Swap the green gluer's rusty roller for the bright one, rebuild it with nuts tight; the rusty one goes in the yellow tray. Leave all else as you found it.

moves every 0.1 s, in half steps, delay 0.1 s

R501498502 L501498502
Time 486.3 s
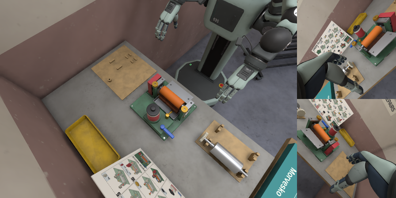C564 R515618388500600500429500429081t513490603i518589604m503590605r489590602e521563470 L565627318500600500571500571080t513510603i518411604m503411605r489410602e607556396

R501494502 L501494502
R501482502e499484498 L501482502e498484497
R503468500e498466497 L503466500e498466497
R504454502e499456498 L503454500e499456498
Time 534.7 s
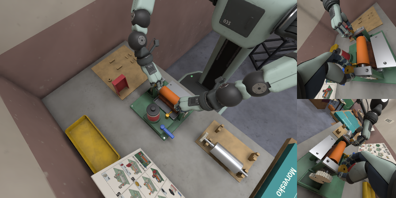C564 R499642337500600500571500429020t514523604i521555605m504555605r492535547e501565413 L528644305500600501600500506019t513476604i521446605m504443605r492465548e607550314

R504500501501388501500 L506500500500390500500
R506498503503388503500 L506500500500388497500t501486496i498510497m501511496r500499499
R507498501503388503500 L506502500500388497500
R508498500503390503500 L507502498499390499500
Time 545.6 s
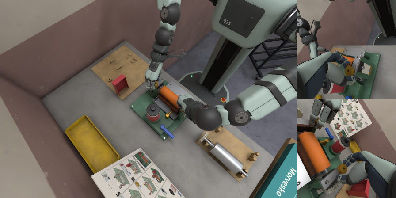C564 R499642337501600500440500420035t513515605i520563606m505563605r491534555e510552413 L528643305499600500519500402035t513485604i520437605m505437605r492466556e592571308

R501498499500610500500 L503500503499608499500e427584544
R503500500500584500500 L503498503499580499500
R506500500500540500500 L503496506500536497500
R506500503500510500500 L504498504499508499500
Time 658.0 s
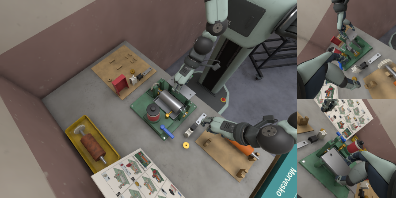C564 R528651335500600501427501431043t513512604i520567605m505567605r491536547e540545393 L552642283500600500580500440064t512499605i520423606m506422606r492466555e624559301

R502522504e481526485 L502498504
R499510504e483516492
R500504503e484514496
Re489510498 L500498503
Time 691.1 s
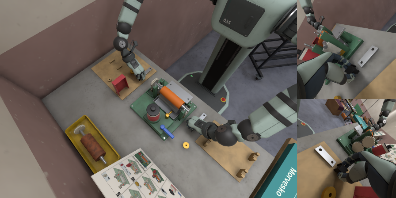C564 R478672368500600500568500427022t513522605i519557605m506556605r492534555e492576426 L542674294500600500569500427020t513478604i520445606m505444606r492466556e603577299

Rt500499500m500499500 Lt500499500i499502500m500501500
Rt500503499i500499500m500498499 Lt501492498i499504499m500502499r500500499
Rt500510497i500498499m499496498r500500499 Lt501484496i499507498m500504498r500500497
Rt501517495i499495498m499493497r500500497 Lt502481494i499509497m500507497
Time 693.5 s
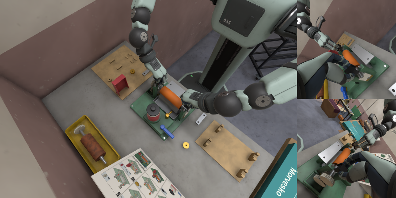C564 R503640341500600500569500427017t513525604i519555605m505554605r491535547e504557417 L532641309500600500569500428017t512477604i520448606m505447605r492464547e606555309

hold
hold
hold
R500500503 L501500501503500497500
R502502504500498500500 L499500501505500494500
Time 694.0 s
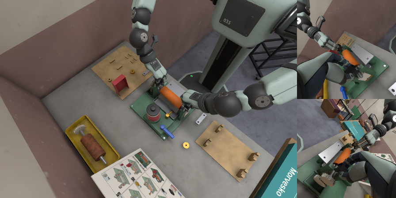C564 R504640341500600500569500427017t513525604i519555605m505554605r491535547e504558417 L532641309500600500569500428017t512477604i520448606m505447605r492464547e606556308

R503504503 L499500501508502491500
R503508503500498500500 L499502501507502490500
R501510501 L499504501505500491500
R501510501 L500506503
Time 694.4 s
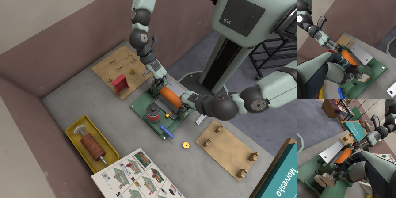C564 R504642341500600500570500428017t513525604i519555605m505554605r491535547e503559416 L532642309507600505568499427017t512477604i520448606m505447605r492464547e603559308

R501508501 L501508501
R503508503 L503510503
R503510503 L501510501
R503510503 L501510501
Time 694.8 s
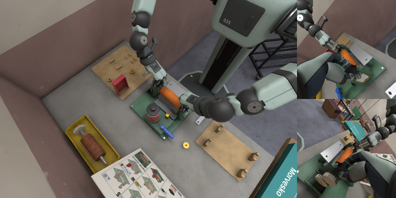C564 R504644341500600500570500428017t513525604i519555605m505554605r491535547e503559416 L532643309508600506569499427017t512477604i520448606m505447605r492464547e602560307

R501510501 L503510500
R501510501 L504512501
R501510501 L503512503
R501508501 L503510503
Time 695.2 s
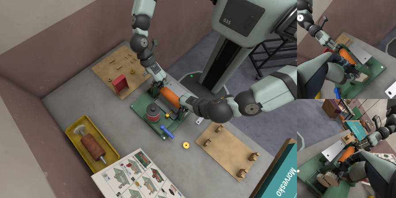C564 R504646341500600500570500428017t513525604i519555605m505554605r491535547e503561415 L532646309508600506569499427017t512477604i520447606m505447605r492464547e602561307

R501508501 L501510501
R503510503 L501510501
R503508503 L501510501
L501510501
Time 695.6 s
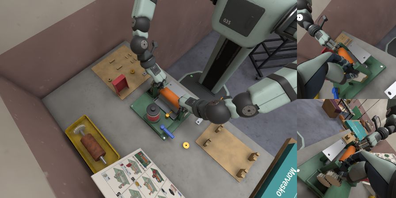C564 R504648341500600500570500428017t513525604i519555605m505554605r491535547e502562414 L531648309508600506569499427017t512477604i520447606m505447605r492464547e601563307

L501508501
hold
Lm500505499
hold
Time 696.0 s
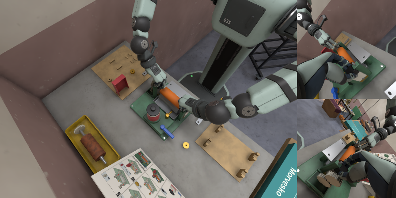C564 R504648341500600499570500428017t512525604i519554605m505554605r491535547e502562414 L531649309507600506569499427017t513477604i520448606m505448604r492464547e601563306

hold
R500500500500500500500 L501500501500500500500
hold
R501500501
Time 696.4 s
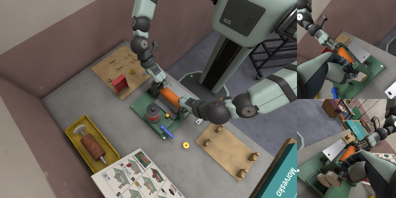C564 R504648341500600499570499428017t512525604i519554605m505554605r491535547e502562414 L531649309507600506569500428017t513477604i520448606m505448605r492464547e601563306

hold
R501498501 L501498501500500500500
Lt500482495m500506498
hold
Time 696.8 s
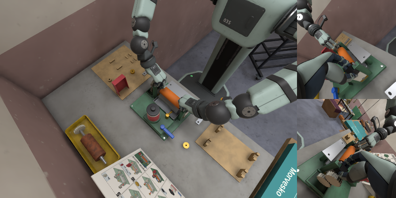C564 R504648341500600499570499428017t513525604i519555605m505554605r491535547e502562415 L531649309507600506569500428017t513477604i520448606m505447605r492464547e601563306

hold
hold
R501500501t500508498i500496499m500496499 Lt500491498i500505499m500503499
Rt500499500i500499500m500499500 Lt500500499i500501500m500501500
Ri500501500m500501500 L501500501t500501500i500499500m500499500
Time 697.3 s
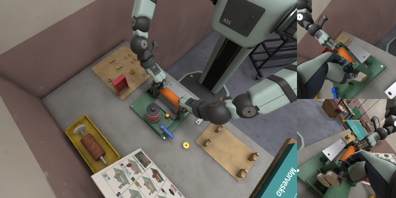C564 R504648341500600499570500428017t513524604i519555605m505554605r491535547e502562415 L531649309507600506569500428017t513477605i520447606m505447605r492464547e601563306

hold
Rt500499500i500501500m500502500 Lt500501500i500499500m500498500
Ri500501500m500502500 Li500499500
Rt500495500i500504500m500506500 Lt500504500i499495500m500494500
Rt500494500m500507500 Lt500504500i500493499m500491500r500501504
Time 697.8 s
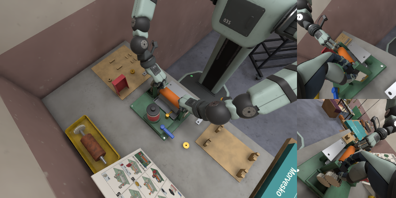C564 R504648341500600499570499428021t513523604i520557605m505555604r491535547e502562415 L531649309507600506569500428023t513480605i520444606m505446605r492464547e601563306

Rt500493500m500508501 Lt500502500i500495499m500490500
Rt500493500 Lm500490501r500501504
Rt500492501m500507502 Lr500501504
Ri500504501m500508502 Li500498500m500492501r500501504
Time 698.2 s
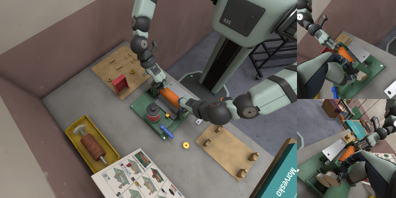C564 R504648341500600499570499428022t513522603i519557604m504557604r491535547e502562415 L532649308507600506569500428029t513483605i520440605m505441604r492465551e601563306

Rt499491501i500505501 L500500506m501492502
R503500503m500509503 Lr500500502
R503492503t499490501i500506501 L502492507500502497500i501498501r500500501
R503480503t500489501m500510503 L502480507
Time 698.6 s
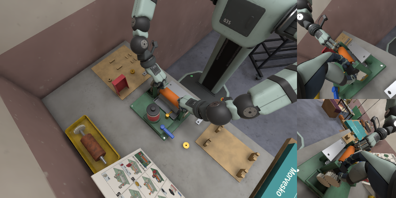C564 R504648341500600499570500428023t513522604i519557605m504559605r491535547e502561415 L532648308507600506569499428031t513483605i520439605m505439605r492466555e601563306

R499470513i500507500 L507468504500502500500m500494502
R493468529501500501500t500492501i500502500m500503501 L521458501497500503500i500501500m500499501
R482482554t500501500i500498500m501496499r500499503 L542470496497500503500m500505500
R472504583t500505500i501497500m501494498r500498505 L568494492497500503500m500506499
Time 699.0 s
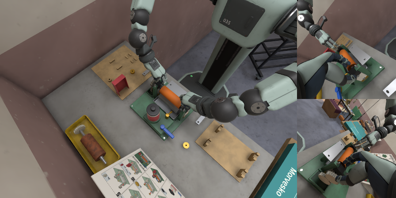C564 R502642345500600500570500428041t513512605i519563605m504566607r491535547e503558418 L534642309506600505568499427034t513483605i520439606m506434606r492466555e604559307

R464528600500502500500t500506500r500499506 L579528489496500504500
R463546605r500499505 L575560487495500506500
R464562600m500499500 L561584491496500504500
R468572588r500500502 L541592494496500504500
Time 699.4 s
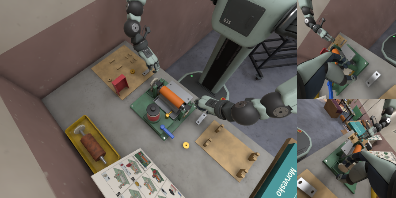C564 R495650366500600499569500428031t513517605i520561605m505561605r492534554e500557431 L550651306503600502569500427031t513483605i520439606m506439605r492466555e613555306

R476574567 L524584498496500504500
R487564540 L513566498
R495548520501502501500 L507546501499500501500
R500528508 L503526500
